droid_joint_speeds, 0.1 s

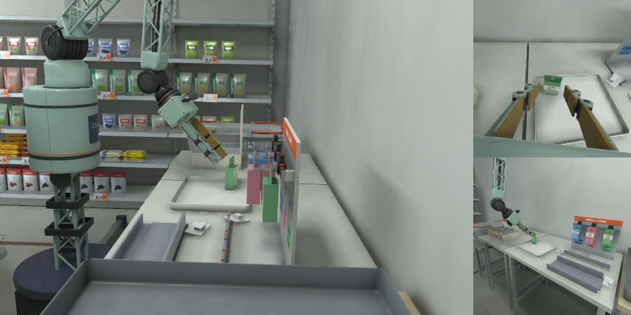R joints 36 54 135 160 52 -4, 682 -367 122, 68 -17 -72, -24 -97 0, 68. Torso joints 222. Base. Camera 780 -1871 458, -2 97 -22, 100 2 2

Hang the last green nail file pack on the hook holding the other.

[-0.05, 0.11, -0.24, 0.00, -0.25, 0.08, 0.62, 0.000, 0.000, 0.000, 0.00]
